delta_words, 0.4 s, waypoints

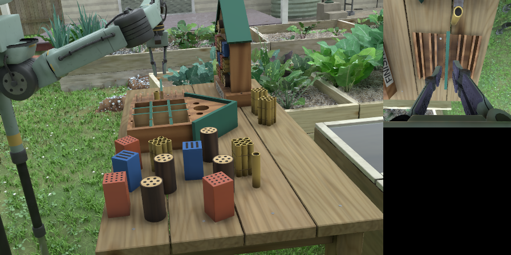R -151 364 1542, -1 100 -1, -99 -1 -14, 24. Base. Camera 505, -3 37 93, 100 7 0

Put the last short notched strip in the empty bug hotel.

R down 11 away 7 cw 2 tipright 1
